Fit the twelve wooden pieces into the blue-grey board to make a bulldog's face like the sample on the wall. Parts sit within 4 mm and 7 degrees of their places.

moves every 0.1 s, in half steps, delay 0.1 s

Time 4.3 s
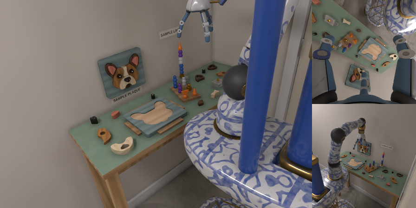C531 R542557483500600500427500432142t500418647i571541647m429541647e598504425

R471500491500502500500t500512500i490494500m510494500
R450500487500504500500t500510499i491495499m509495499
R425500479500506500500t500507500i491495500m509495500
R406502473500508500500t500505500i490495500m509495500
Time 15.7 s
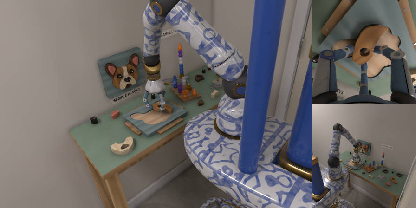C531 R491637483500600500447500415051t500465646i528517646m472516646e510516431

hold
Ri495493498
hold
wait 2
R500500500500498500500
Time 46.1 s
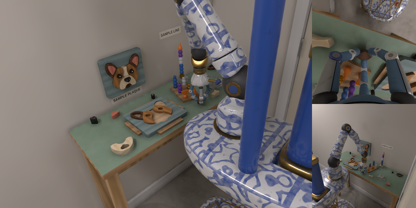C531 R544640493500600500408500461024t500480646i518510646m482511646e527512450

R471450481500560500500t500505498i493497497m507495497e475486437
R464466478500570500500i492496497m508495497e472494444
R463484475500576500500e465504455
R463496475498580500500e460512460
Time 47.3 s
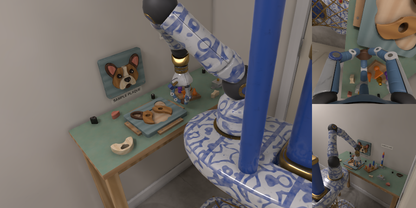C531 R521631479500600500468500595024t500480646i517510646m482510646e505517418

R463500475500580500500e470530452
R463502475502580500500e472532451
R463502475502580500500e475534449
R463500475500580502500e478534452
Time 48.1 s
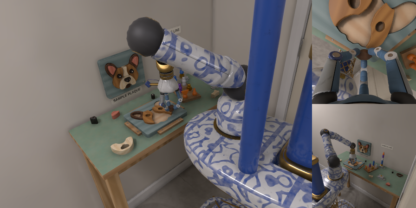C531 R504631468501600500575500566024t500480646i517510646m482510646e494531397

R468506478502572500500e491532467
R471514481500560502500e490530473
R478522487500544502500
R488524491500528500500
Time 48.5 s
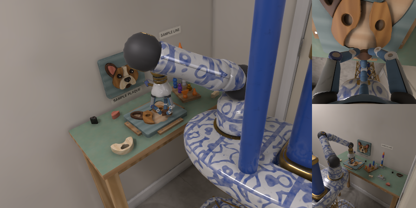C531 R497633464500600500597500523024t500480646i517510646m482510646e491538389

R495522495500514500500
R498516498
hold
hold
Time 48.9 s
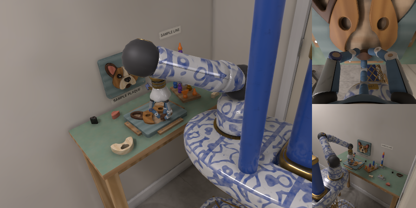C531 R496637463500600500599500514024t500480646i517510646m482510646e490542388

R502500500i492497497
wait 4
R500500500
R498502500
R498504500
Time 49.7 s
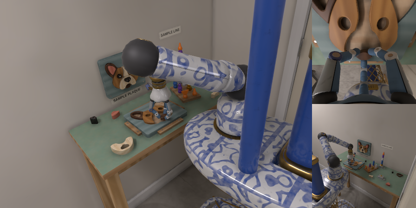C531 R496637463500600500599500514024t500480646i517510646m482510646e490542389

R498506500
R500506500
R500504500
R500504500
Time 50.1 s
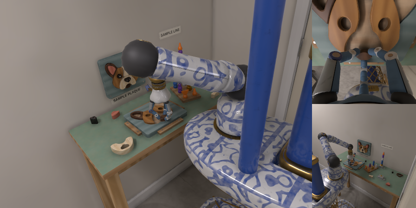C531 R496639463500600500599500514024t500480646i517510646m482510646e489542389

R500504500
hold
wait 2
Rt500503499i496498498m505497498
Rt500499500i499500500m501500500
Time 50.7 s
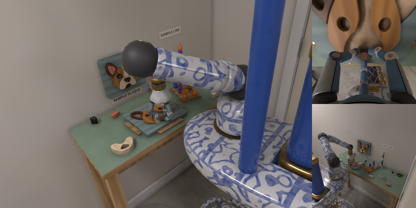C531 R496639463500600500599500514024t500480646i517510646m482510646e489543389

Ri501501500m499501500
Rt500498500i501501500m499501500
Rt500498500i502501500m498501500
Rt500497500i502501500m498501500
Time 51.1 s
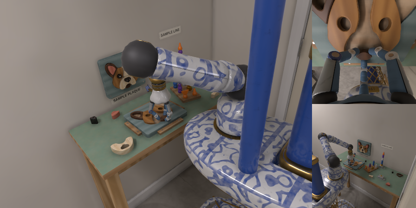C531 R496639463500600500599500514028t500478646i519511646m480511647e489543389

Rt500492500i508504500m493504500
Rt500486500i512507500m488507500
Rt500487500i512507500
hold
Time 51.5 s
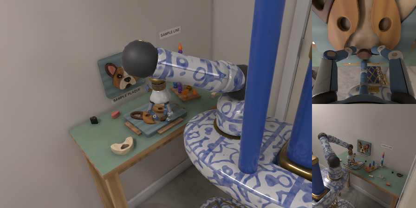C531 R496639463500600500599500514047t500468646i527515646m472516647e489543389

Rt500496500
Ri502501500
R498496498
R497490495500498500500
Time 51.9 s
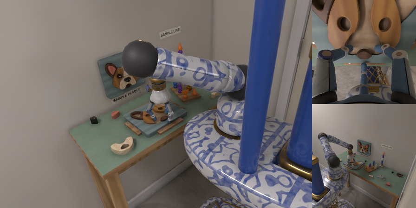C531 R496639463500600500599500514060t500462646i533519647m467519647e489543389

R487476487500492500500
R473458473500482500500e525482463
R457452455500470500500e535480446
R440458437500460500500e540482439
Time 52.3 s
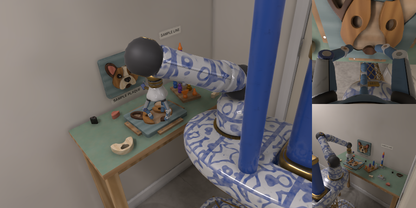C531 R492633458500600500597500523060t500462646i533519647m467519647e492540384

R430474427500454500500e540488441
R423488421498450500500e534494448
R422498419498448500500e528500457
R422500421498448500500e525502463
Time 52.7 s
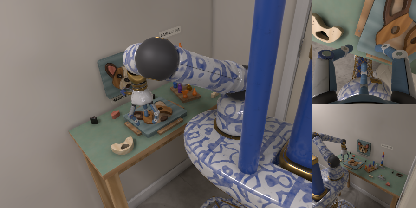C531 R476628443501600500584499555060t500462646i533519647m467519647e500538372

R425502424498450502500e519504471
R430506429498454502500e514506476
R442514440500462502500e506510483
R457522455500472502500e498514489
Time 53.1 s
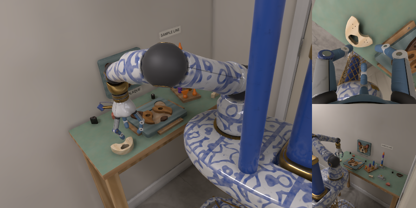C531 R460629427501600500559499581060t500462646i533519647m467519647e504539365

R473524473498482502500
R486522489498492502500
R497516497
hold
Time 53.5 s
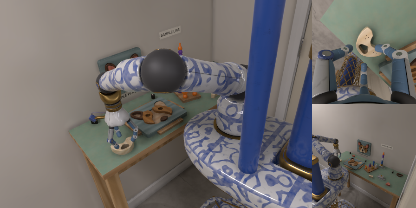C531 R455634422500600500549500587060t500462646i533519647m467519647e503542363

R502502500500500500500
R500500500
hold
hold
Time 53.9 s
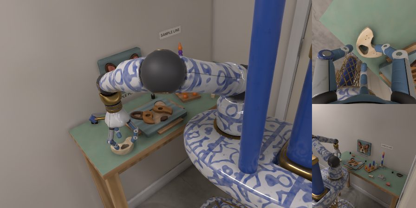C531 R455634422500600500549500587060t500462646i533519647m467519647e503542363

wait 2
R502504500t500496500i504502500m496503500
R502510500
R502516500
R502520500500498500500m498501500
R502522500
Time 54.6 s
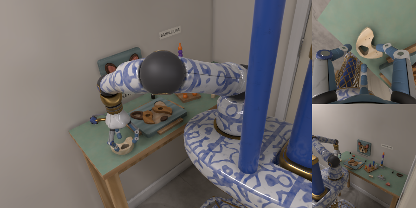C531 R455636422500600500549500587067t500458646i536521646m464521647e503543364

R502524500
R500518500
R500512500
R500506500
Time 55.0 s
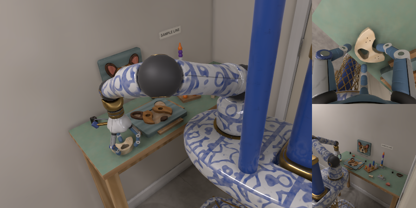C531 R456641422500600500548500587068t500458646i537521646m463521647e501545364

hold
hold
Rt500502500i498499500m502498500
Rt500508500i493496500m507496500
Rt500512500i490494500m510494500
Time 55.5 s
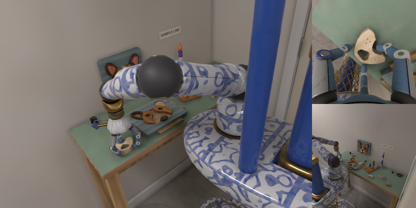C531 R456642422500600500548500587067t500459646i536521646m464521647e501545364

Rt500512500i490494500m511494500
Rt500502500i496498499m504498499
Rt500504499i493496498m507496498
Rt500506498i491495497m509495497
R502492502500498500500t500508498i490494497
R503480505500492500500e507494497
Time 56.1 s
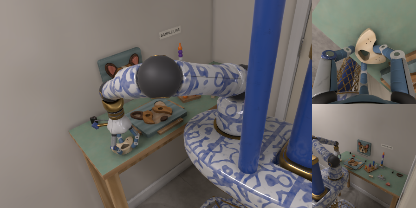C531 R456642422500600500548500587048t500468646i529516646m472516646e501545364

R508460510500478500500m509496497
R512444519500464500500
R518438529500446500500i490494497
R525444536500434500500e516448528
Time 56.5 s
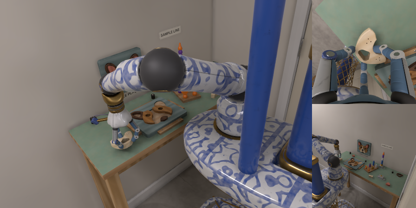C531 R457634424500600500534500594048t500469646i529516646m473515646e503540365

R528464539500424500500e511454531
R528484541500420500500e506460538
R529496543500418500500e502464544
R529498543500418498500
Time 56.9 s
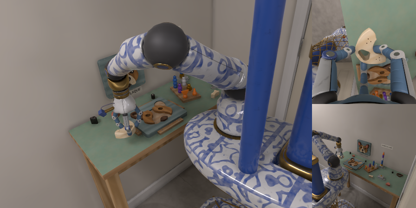C531 R463626432500600500482500598048t500468646i529516646m473515646e506530372

R530498542500418498500
R528498541500418500500
R530500542500418500500e505468548
R530500542500420500500e506474546
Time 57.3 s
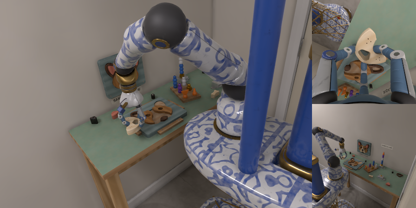C531 R469626441500600500428500570048t500468646i529516646m473515646e507522383

R530500542500420500500e509474551
R529498543500418500500e512472554
R529498543500418500500e512474554
R530500542500418498500e513478552
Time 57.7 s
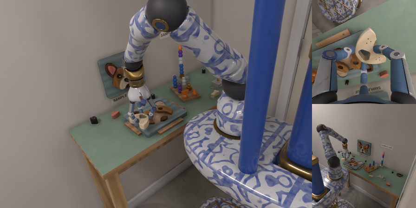C531 R476626450500600500401500517048t500468646i529516646m473515646e509516394

R530500542500418498500e515480553
R530498542500418500500e515480551
R530498542500418500500e518482549
R528500541500420500500e516486549
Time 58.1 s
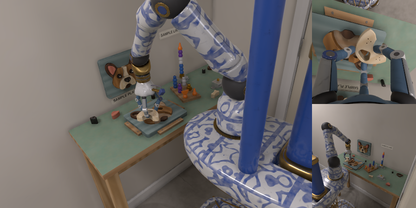C531 R482626459500600500410500457048t500468646i529516646m473515646e512511406

R526504541500424500500e514492546
R525508536500432500500e509494541
R521516527500448500500e501500533
R514522518500464500500
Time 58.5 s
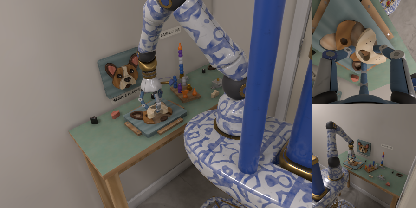C531 R488627468500600500446500416048t500468646i529516646m473515646e515509416

R506524510500480500500
R503520503500490500500
R502512500
hold
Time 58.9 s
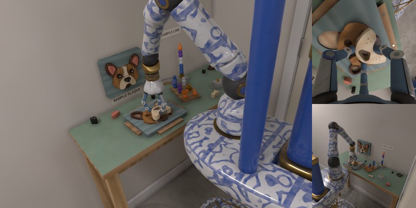C531 R490632470500600500462500407048t500468646i529516646m473515646e514510420

hold
Rm508497498
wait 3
R500500502
R498504502500502500500
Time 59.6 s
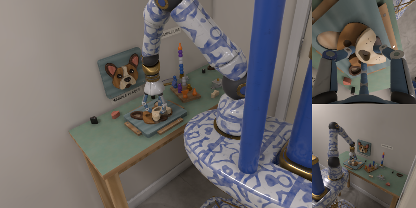C531 R490633470500600500462500407048t500469646i529516646m473516646e514510421

R498506502
R500506502
R500506500
R500508500
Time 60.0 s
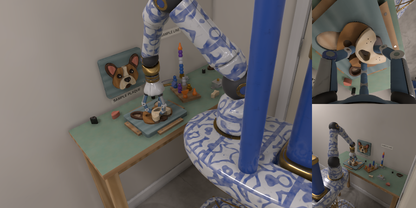C531 R490634471500600500461500408048t500469646i529516646m473516646e513511421

R500510500
R500510500
R500510500
R500508500
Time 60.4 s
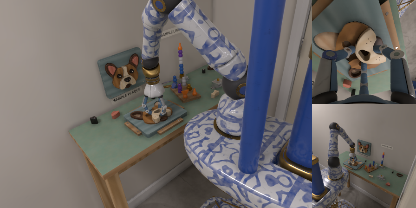C531 R490636471500600500461500408048t500469646i529516646m473516646e512512422

hold
hold
R502500500
hold
R500500500
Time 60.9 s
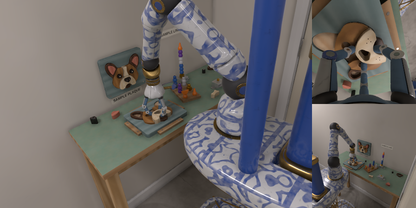C531 R490637471500600500461500408048t500469646i529516646m473516646e511513423

Rt500504499i495497499m504498499
Rt500499500i499500500m500500501
Ri501500500m499501500
Rt500498500i501501500m498501500
Rt500498500i502501500m498501500
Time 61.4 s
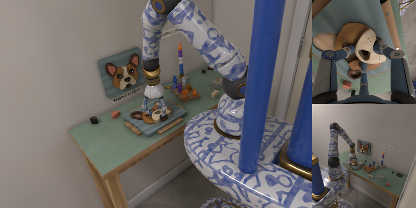C531 R490637471500600500461500408051t500467647i530517647m472516647e511513423

Rt500497500i502501500m497502500
Rt500495500i505503500m494503500
Rt500495500m493504500
hold
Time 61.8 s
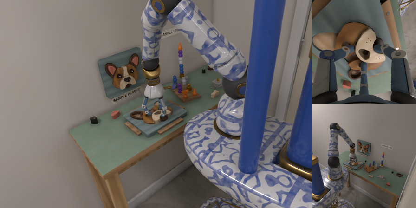C531 R490637471500600500461500408058t500463647i533518647m468518647e511513423

Ri501501500m496503500
R500496502500502500500m498501500
R499488506m501500500
R497474522500504500500i499500500m502499500
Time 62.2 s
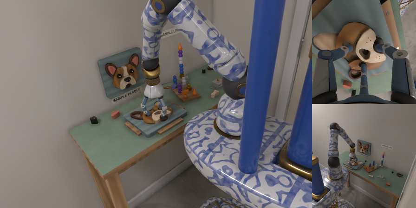C531 R490637471500600500461500408065t500460647i535520647m464521647e511513423

R494456544500510500500
R490448572500518500500e497506514
R486452597500524500500e481520531
R482468615500526500500e468536550
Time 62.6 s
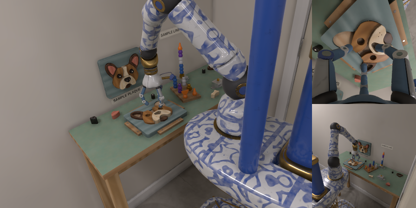C531 R488627482500600500452500412063t500460647i534520647m466520647e512512424

R482486625500528500500e462552567
R482504623502530500500e464562576
R484518615502528500500e470566577
R487528595502522502500e478564571
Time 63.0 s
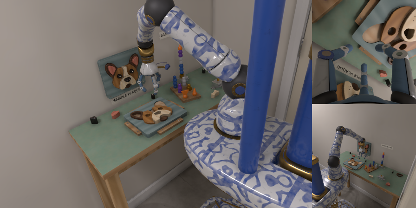C531 R485625508501600500435500424063t500460647i534520647m466520647e505523437

R490536572502516502500
R495538542502510502500
R496532520502506502500
R499522506
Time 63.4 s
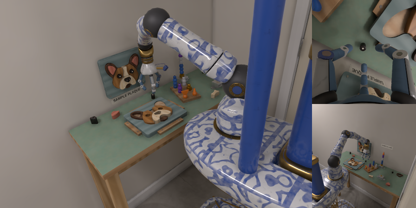C531 R483632522500600499427500431063t500460647i534520647m466520647e501535450

hold
R500502500
hold
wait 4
R500504500t500506500i495497500m505497500
